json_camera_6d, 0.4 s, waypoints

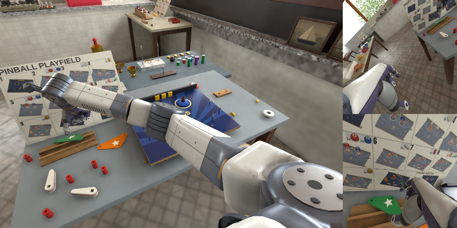R -387 48 667, -26 87 43, 1 -44 90, 46, tips 15 5 124, 15 88 125, 6 44 74, -10 40 66, -21 39 60. L -551 320 131, 0 76 65, 55 54 -64, 46, tips 15 -5 124, 15 -89 125, 6 -44 75, -10 -40 66, -21 -39 60. Base. Head -39 40. Camera 1335, 0 -76 -65
{"right": {"position": [-0.387, 0.048, 0.667], "rotation": [-0.967, -0.235, -0.103, 0.011, -0.438, 0.899], "gripper": 0.046, "thumb": [0.015, 0.005, 0.124], "index": [0.015, 0.088, 0.125], "middle": [0.006, 0.044, 0.074], "ring": [-0.010, 0.040, 0.066], "little": [-0.021, 0.039, 0.060]}, "left": {"position": [-0.551, 0.320, 0.131], "rotation": [0.833, -0.358, 0.422, 0.553, 0.539, -0.635], "gripper": 0.046, "thumb": [0.015, -0.005, 0.124], "index": [0.015, -0.089, 0.125], "middle": [0.006, -0.044, 0.075], "ring": [-0.010, -0.040, 0.066], "little": [-0.021, -0.039, 0.060]}, "base": [0.000, 0.000, 0.000], "head": [-0.689, 0.704]}

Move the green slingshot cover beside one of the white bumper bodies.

{"right": {"position": [-0.400, 0.090, 0.689], "rotation": [-0.963, -0.244, -0.114, 0.006, -0.444, 0.896], "gripper": 0.046, "thumb": [0.015, 0.005, 0.124], "index": [0.015, 0.088, 0.125], "middle": [0.006, 0.044, 0.074], "ring": [-0.010, 0.040, 0.066], "little": [-0.021, 0.039, 0.059]}, "left": {"position": [-0.551, 0.320, 0.131], "rotation": [0.833, -0.358, 0.422, 0.553, 0.539, -0.635], "gripper": 0.045, "thumb": [0.014, -0.005, 0.124], "index": [0.015, -0.089, 0.125], "middle": [0.006, -0.044, 0.074], "ring": [-0.010, -0.041, 0.066], "little": [-0.021, -0.039, 0.060]}, "base": [0.000, 0.000, 0.000], "head": [-0.689, 0.703]}
